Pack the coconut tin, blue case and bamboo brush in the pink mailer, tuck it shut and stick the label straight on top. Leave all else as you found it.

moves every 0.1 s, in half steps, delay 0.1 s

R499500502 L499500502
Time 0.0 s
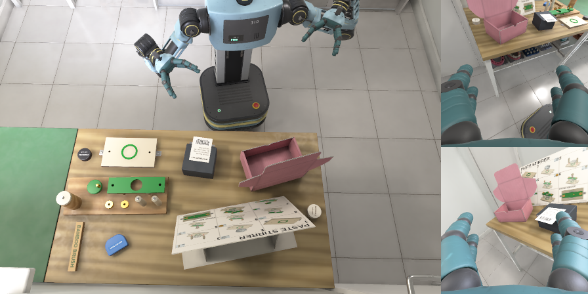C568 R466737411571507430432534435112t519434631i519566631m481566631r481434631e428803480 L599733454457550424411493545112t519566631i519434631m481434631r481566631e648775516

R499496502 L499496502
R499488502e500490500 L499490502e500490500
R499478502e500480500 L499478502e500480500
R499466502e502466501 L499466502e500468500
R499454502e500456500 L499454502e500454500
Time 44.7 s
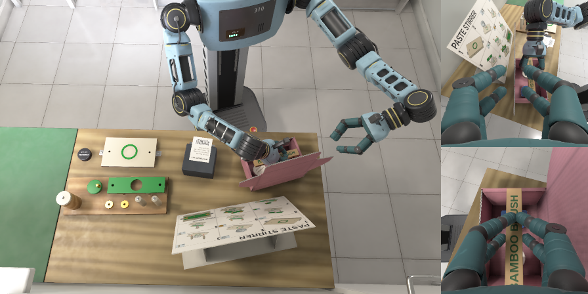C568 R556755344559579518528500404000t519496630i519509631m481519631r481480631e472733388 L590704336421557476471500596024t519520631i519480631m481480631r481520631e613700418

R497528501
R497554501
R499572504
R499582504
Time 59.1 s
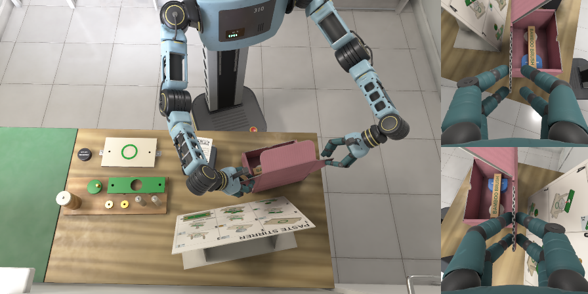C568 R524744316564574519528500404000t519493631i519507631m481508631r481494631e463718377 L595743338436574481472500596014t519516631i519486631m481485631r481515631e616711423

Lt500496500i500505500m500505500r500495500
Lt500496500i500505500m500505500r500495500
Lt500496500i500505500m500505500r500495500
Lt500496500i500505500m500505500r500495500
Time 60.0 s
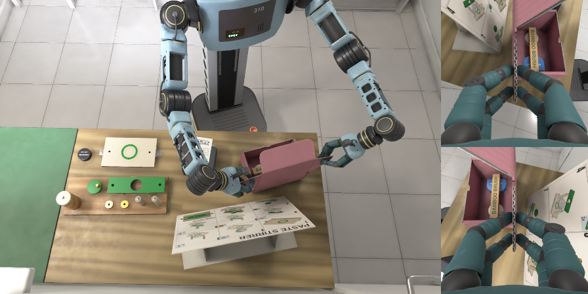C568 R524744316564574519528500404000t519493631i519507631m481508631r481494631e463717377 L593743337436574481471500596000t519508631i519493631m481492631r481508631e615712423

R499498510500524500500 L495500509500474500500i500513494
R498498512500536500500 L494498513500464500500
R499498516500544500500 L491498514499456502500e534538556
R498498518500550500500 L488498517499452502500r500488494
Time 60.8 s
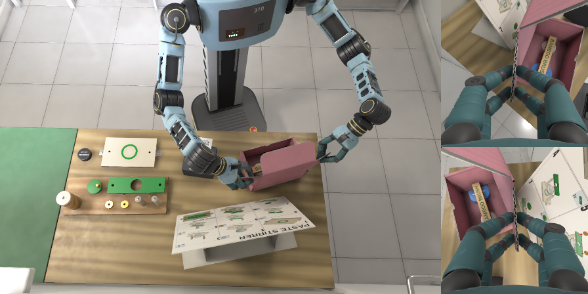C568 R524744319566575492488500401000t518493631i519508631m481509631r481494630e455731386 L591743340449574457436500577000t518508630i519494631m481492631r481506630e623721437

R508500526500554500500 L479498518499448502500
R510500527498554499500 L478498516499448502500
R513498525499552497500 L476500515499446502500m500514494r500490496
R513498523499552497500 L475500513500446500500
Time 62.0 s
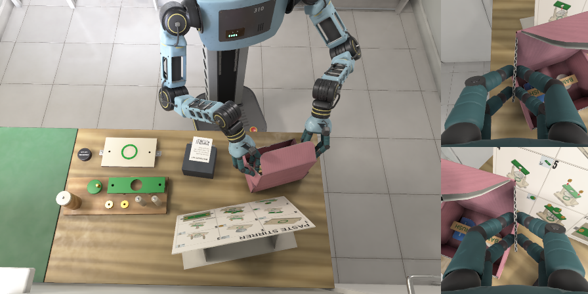C568 R529744328538574444417500444000t518494631i519508631m481508631r481494630e457744399 L582744344498574433400500502000t518508630i519493631m481492631r481506631e620730443

R518510527481544494500 L470510513480454496500
R517516533473536491500 L468516519472462495500
R513522538464524488500 L471522524461476491500
R508528540456514486500e457530568 L474528529455486489500
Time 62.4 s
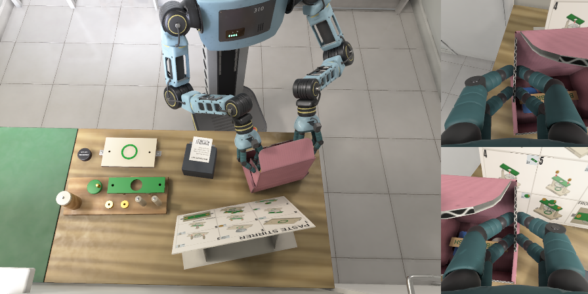C568 R531745331526566430406499465000t519494630i519509631m481508631r481494631e461747404 L578745346516566427402500478000t518507630i519493631m481493631r481507631e615734441

R501534540452504486500t500506497i500486494m500486493 L479534533452494486500
R498538539450500486500 L482538534451498484500r499488494
R494540536448498485500 L485540533449500483500e485548585
R493544534447498487500 L488542530449502483500e469554593
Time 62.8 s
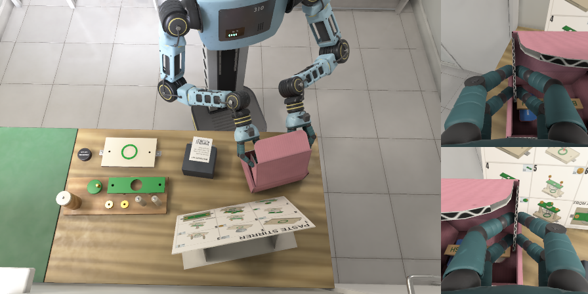C568 R531749336527545415405499470000t519495630i519510631m481508630r481494631e454752415 L576749350524545414404500473000t518507630i519492631m481493631r481507631e614740450

R491544528449498488500 L493544529451502484500e459554594
R489544526451498488500e472510573 L495544528453502482500e457544587
R491538520461496491500e488508568 L499538523461500485500e463532568
R492532516470496494500i500485493m500488494e498508556 L500530519470502488500i499515493m499513494e471520549
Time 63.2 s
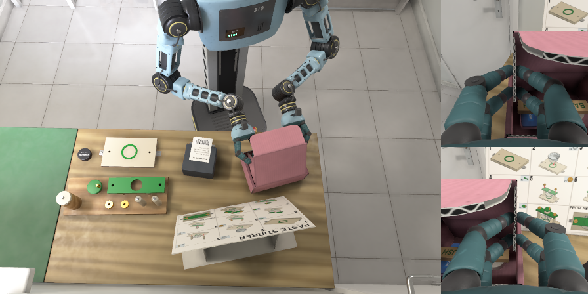C568 R529755340529519406405499470000t519494630i519508631m481508630r481494631e446754426 L575755354526519405404500473000t518507630i519493631m481493631r481507631e609748464

R494522511482498498500e503504537 L500520513482502492500
R498514506490498499500e504502520
Ri500487494m500487494e501502509
hold
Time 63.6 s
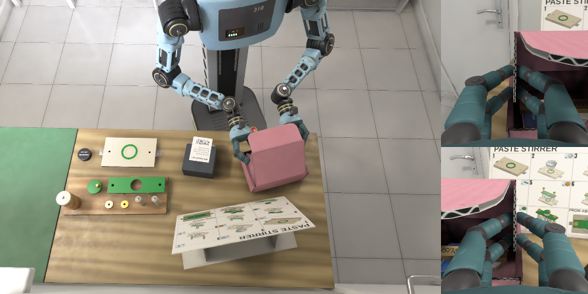C568 R528757341531508405405498469000t519494631i519508631m481508630r481494631e446755433 L575758356526508404403502474000t518507630i519493631m481493631r481507631e606750470

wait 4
L498500499
L499500497
hold
hold
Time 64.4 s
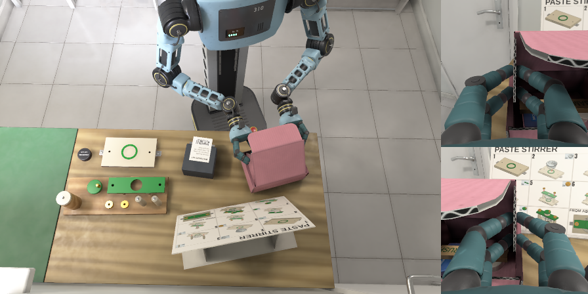C568 R528758341531508405405498468000t519494631i519508631m481508630r481494631e446755434 L575758356526508404403502474000t518507630i519493631m481493631r481507631e606750470

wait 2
R499500502t500503498i500493497m500494497r500506497
R499500504t500499500i500499500m500499500r500499500
Rt500498500i500502500m500502500r500498500
R498500506t500496500i500504500m500504500r500496500
R497500508t500492500i500507500m500508500r500492500
R496500511i500507499m500509500
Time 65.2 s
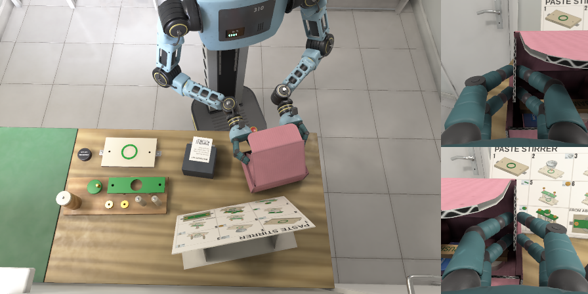C568 R528758342531508405405498469003t519491631i519511631m481511631r481491631e446755434 L575758355526508404403502474000t518507630i519493631m481493631r481507631e606750470

R492500523i500504499m500504500
R488500536i500501500 Lt501494498i499514493m499513494r499488495
R483498551
R481498559
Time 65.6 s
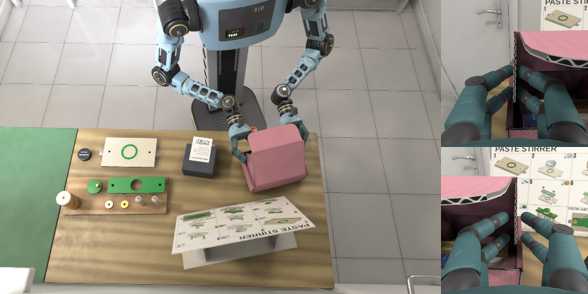C568 R527758345531508405405498469016t519484631i519516631m481517631r481484631e445755436 L575758355526508404403502474000t519507630i519493631m481493631r481507631e606750470

R483498560502498501500 Lt500494497i499514493m499513494r499487494
R485496558504496499500e465486529
R486490567508492501500e459482529
R491478579511490499500e456480532
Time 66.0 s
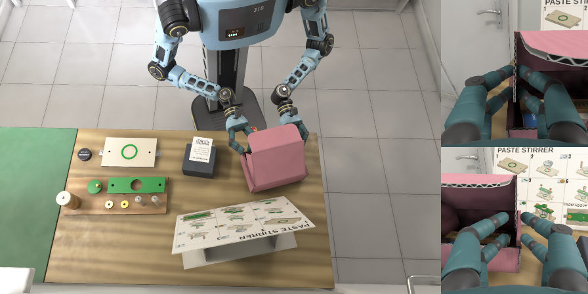C568 R525758353532509406405498468016t519484631i519516631m481517631r481484631e440753442 L575758355526508404403502474000t519508630i519493631m481493631r481507631e606750470

R505448573505490497500e474488527
R525418559497494497500e503500518
R541394541489496494500
R550386527485498493500
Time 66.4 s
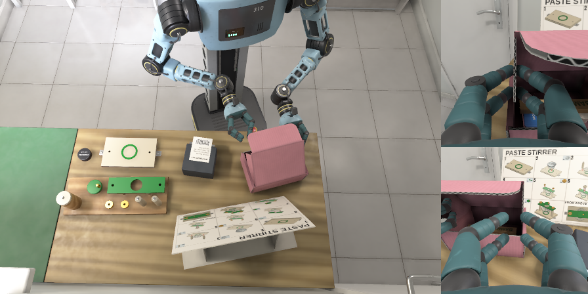C568 R525752364537512408407500463016t519484631i519516631m481517631r481484631e435751446 L575758355526508404403502474000t519508630i519493631m481493631r481507631e606750470

R563392508489492494500
R575408489494486498500
R585438467502478501500e570520428
R585466454507472504500e558512412
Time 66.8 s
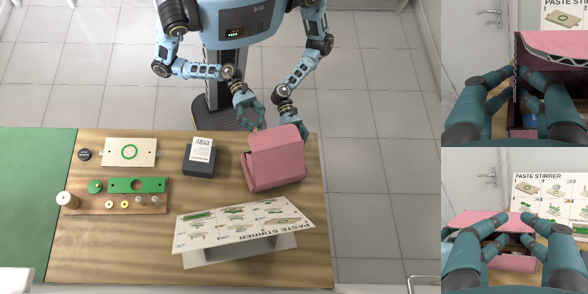C568 R534735367540506408408500460016t519484631i519516631m481517631r481484631e445755445 L575758355526508404403502474000t519508630i519493631m481493631r481507631e606750470

R564498460507476504500e534506429 Li499514493m499512494r499487494
R540516473e512500458 Lt500495498i499510495m499509496r499490496
R518520489e499500483 Lt500498500i500504499m500503499r500497499
Re496498494 L499498504t500501500i500499500m500499500r500501500e489506509
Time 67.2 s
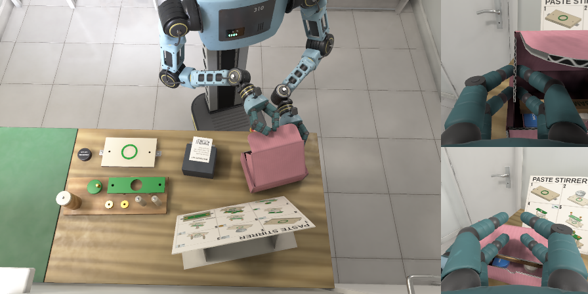C568 R545732361550510414413500450016t519484631i519516631m481517631r481484631e452756434 L575758355526508404403502474000t519508630i519493631m481493631r481507631e606750470

L498500506t500503500i500497500m500497500r500503500e483510513
L498500506t500505500i500495500m500495500r500505500e480510517
L497498508t500508500i500492500m500492500r500508500e482510517
L496498511t500505500m500494500r500506500e481508519
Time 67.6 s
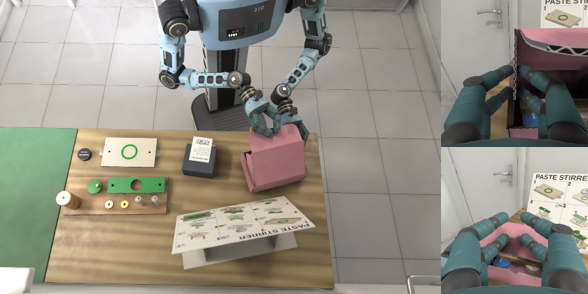C568 R546734360551510415414500449016t519484631i519516631m481517631r481484631e452756433 L575758356526508404403502474005t519511631i519490631m481490631r481511631e604751472

L494498523i500496500e477510532
L490500537e472510546
L487498553e470508560
Rm500499501 L484498560
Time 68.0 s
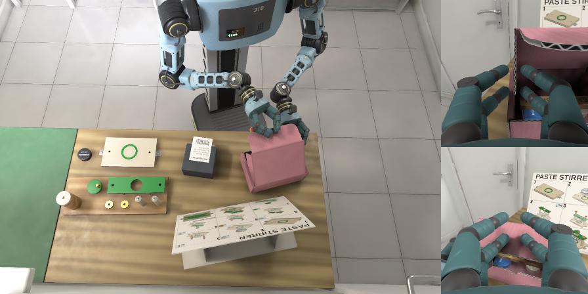C568 R547734360551510415414500449016t519484631i519516631m481517631r481484631e452756433 L574758358526508404403502474016t519516631i519484631m481484631r481516631e601753476

L491498554502504501500
L497498541504510501500t500506501i500494500m500494500r500506500e508490547
L510496535509520505500t500518501i500482500m500482500r500517500e528480549
L523494533513528506500t500529500i500471500m500471500r500528500e550466554
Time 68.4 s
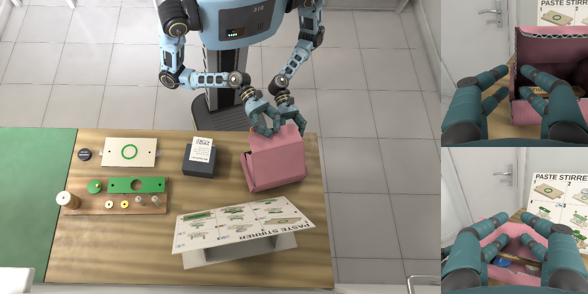C568 R546734360551510415414500449016t519484631i519516631m481516631r481484631e452756433 L572758366524509403403502476018t519517631i519483632m481483631r481517631e599752485

Rm500500499 L548490533515538505500t500531499i500468499m500467499r500532499e584444553
L571484528518542504500m500476499e614420544
R499500502 L580474518518546502500e636394522
L576460506520546502500e647370496
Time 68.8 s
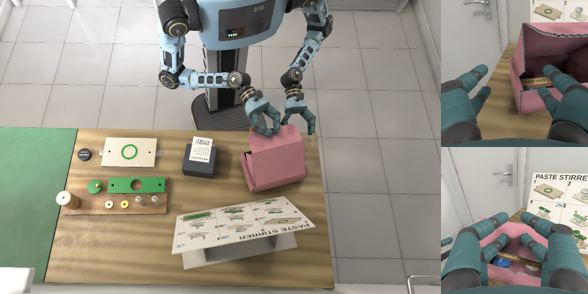C568 R546734360551510415414500449016t519484631i519516631m481516631r481484631e452756433 L578758371507517402400500493082t519550631i519452632m481451631r481548632e610745493

L556442491524544504500i500497500m500498500e645350461
L536426480528542505500r500501500e633334436
L525420475530538504500e606334427
Rm500499500 L522420471530536504500e576352436
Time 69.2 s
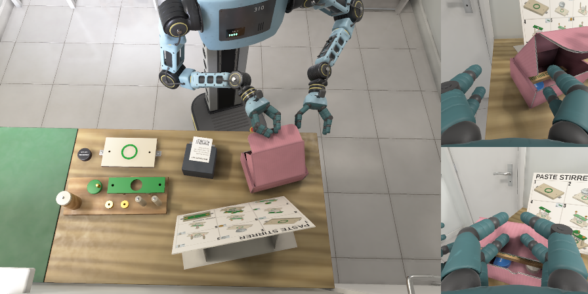C568 R547734360551510415414499449016t519484631i519516631m481517631r481484631e452756433 L587751371482529406402498518091t519553631i519446631m481446631r481554631e632724489

L521422469530532504500
L518424466528530505500
L503430459528530509500
L481442449532530513500
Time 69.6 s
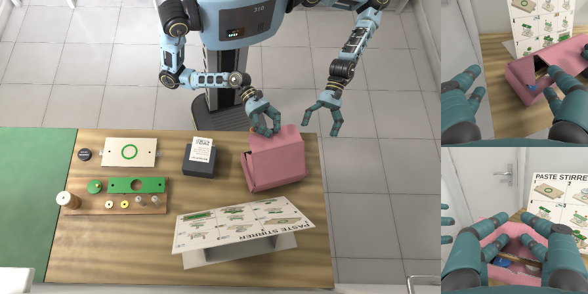C568 R547734360551510415414499449016t519484631i519516631m481516631r481484631e452756433 L591740366465543416407492535092t519553631i519446631m481446631r481554631e642705480

L454460434537530516500
L431486422540526519500
L414510411541522522500e453550350
L403526405543516523500e436540342
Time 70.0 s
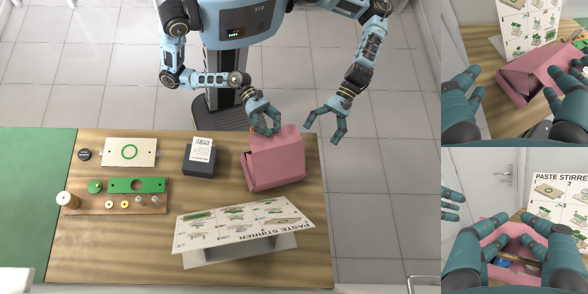C568 R547734360551510415414499449016t519484631i519516631m481516631r481484631e452756433 L587733356451554432413478545092t519553631i519446631m481446631r481554631e641707465

L398534401543512523500
L396538400544510521500
L397542399544510521500
L397544399544510521500
